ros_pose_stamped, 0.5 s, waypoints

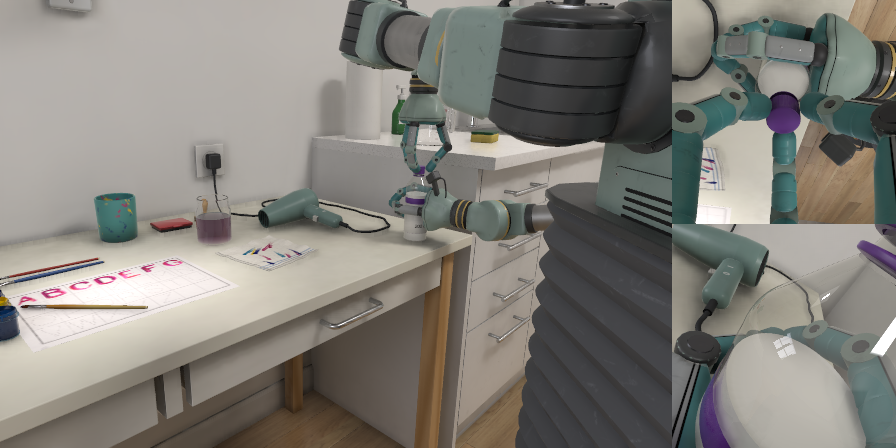R 683 259 71, 63 78 0, 78 -63 0, 0, tips 0 -6 141, 5 3 141, -4 3 140. L 633 217 160, 0 0 -100, -4 -100 0, 22, tips 0 21 143, 16 -9 143, -15 -8 142. Camera -363 404 309, 96 -1 -27, -1 -100 1
right_pose: {position: {x: 0.6835, y: 0.2595, z: 0.0711}, orientation: {x: -0.639, y: -0.305, z: -0.638, w: 0.303}}
right_gripper: {position: 0.0000}
right_thumb: {thumb_x: 0.0000, thumb_y: -0.0062, thumb_z: 0.1409}
right_index: {index_x: 0.0050, index_y: 0.0027, index_z: 0.1407}
right_middle: {middle_x: -0.0040, middle_y: 0.0031, middle_z: 0.1399}
left_pose: {position: {x: 0.6333, y: 0.2175, z: 0.1601}, orientation: {x: -1.000, y: 0.019, z: 0.001, w: 0.000}}
left_gripper: {position: 0.0220}
left_thumb: {thumb_x: 0.0000, thumb_y: 0.0211, thumb_z: 0.1432}
left_index: {index_x: 0.0164, index_y: -0.0089, index_z: 0.1432}
left_middle: {middle_x: -0.0150, middle_y: -0.0084, middle_z: 0.1423}

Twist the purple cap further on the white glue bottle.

right_pose: {position: {x: 0.6832, y: 0.2589, z: 0.0684}, orientation: {x: -0.638, y: -0.304, z: -0.639, w: 0.303}}
right_gripper: {position: 0.0474}
right_thumb: {thumb_x: 0.0000, thumb_y: 0.0218, thumb_z: 0.1189}
right_index: {index_x: -0.0341, index_y: -0.0163, index_z: 0.0957}
right_middle: {middle_x: 0.0330, middle_y: -0.0159, middle_z: 0.0989}
left_pose: {position: {x: 0.6331, y: 0.2170, z: 0.1588}, orientation: {x: -1.000, y: 0.019, z: 0.002, w: 0.000}}
left_gripper: {position: 0.0233}
left_thumb: {thumb_x: 0.0000, thumb_y: 0.0168, thumb_z: 0.1446}
left_index: {index_x: 0.0150, index_y: -0.0087, index_z: 0.1437}
left_middle: {middle_x: -0.0131, middle_y: -0.0077, middle_z: 0.1435}
